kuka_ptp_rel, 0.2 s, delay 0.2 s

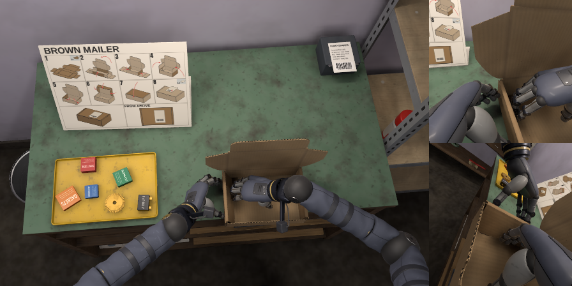R joints 45 15 -59 93 53 -67 -13, 491 64 26, 1 0 -100, 31 95 1, 93, tips 15 -13 123, 20 95 127, 4 97 127, -13 106 122, -27 102 103. L joints 62 64 -91 114 41 -25 88, 502 156 52, -2 -63 -78, -100 -2 4, 88, tips 11 5 124, 18 -98 125, 4 -97 125, -12 -98 122, -28 -98 106. Torso joints 681. Base. Camera 213 201 1266, 36 -3 -93, -8 -100 0

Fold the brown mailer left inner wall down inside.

R: PTP_REL {A1 0.01, A2 -0.29, A3 -0.10, A4 -0.33, A5 -0.14, A6 0.11, A7 0.01}
R: GRIP(96.0)
R: SET_index({index_x 0.9, index_y 5.0, index_z -1.5})
R: SET_middle({middle_x -0.2, middle_y 4.3, middle_z -0.7})
L: PTP_REL {A1 -0.03, A2 -0.15, A3 0.12, A4 0.08, A5 -0.13, A6 -0.23, A7 0.18}
L: GRIP(85.7)
L: SET_thumb({thumb_x 3.8, thumb_y -0.9, thumb_z 0.1})
L: SET_index({index_x 2.2, index_y 0.4, index_z 0.3})
